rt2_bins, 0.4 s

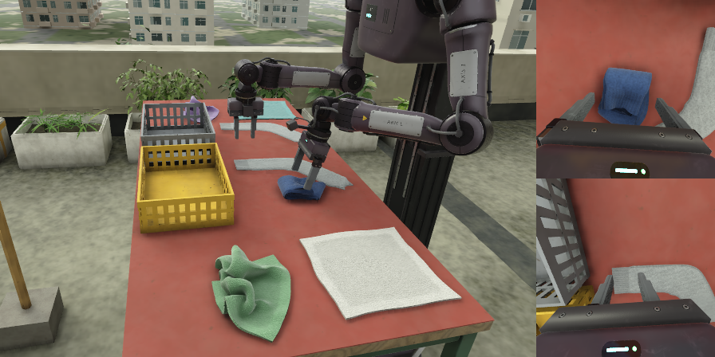R 435 -214 892, 0 0 -100, -100 2 0, 43. L 321 41 857, 26 -1 -97, -4 -100 0, 110. Base. Camera 723 1012 1391, -26 -85 -47, -96 27 5

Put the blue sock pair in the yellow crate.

0 128 128 128 128 128 128 154 135 128 110 128 128 126 0 128 128 128
